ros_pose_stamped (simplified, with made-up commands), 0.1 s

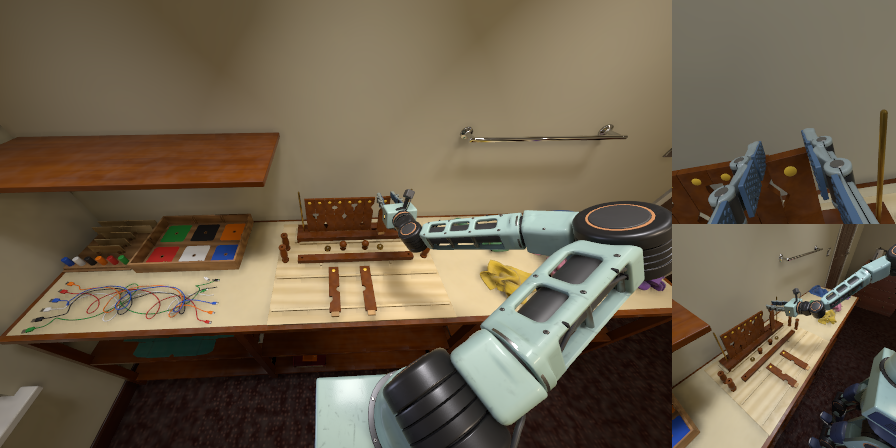R 674 -92 282, 97 3 -26, 5 -100 6, 40. Base. Camera 2 131 814, 71 -3 -70, -4 -100 0
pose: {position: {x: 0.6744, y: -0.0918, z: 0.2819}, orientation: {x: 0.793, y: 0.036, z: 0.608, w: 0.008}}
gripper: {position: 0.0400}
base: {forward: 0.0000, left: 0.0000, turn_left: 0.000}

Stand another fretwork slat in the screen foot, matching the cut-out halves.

pose: {position: {x: 0.7086, y: -0.0873, z: 0.2739}, orientation: {x: 0.782, y: 0.001, z: 0.624, w: -0.001}}
gripper: {position: 0.0312}
